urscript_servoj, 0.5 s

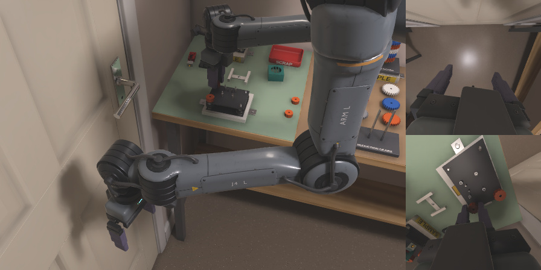R joints 4 -4 -24 84 71 -88 141, 403 -146 67, 0 0 -100, 13 99 0, 24. L joints -10 -6 31 101 -27 -90 -4, 330 380 71, 0 0 -100, 0 -100 0, 94. Torso joints 785. Base. Camera -23 729 852, 33 -61 -72, -88 -47 0
servoj([0.0709, -0.0753, -0.4240, 1.4634, 1.2404, -1.5293, 2.4630]) # right
rq_move(191) # right
servoj([-0.1676, -0.1022, 0.5354, 1.7695, -0.4688, -1.5737, -0.0755]) # left
rq_move(0) # left
set_torso([0.785])
set_base([0.000, 0.000, 0.0000])

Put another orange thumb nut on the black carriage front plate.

servoj([0.0710, -0.0751, -0.4241, 1.4633, 1.2402, -1.5295, 2.4618]) # right
rq_move(150) # right
set_base([0.000, 0.000, 0.0001])
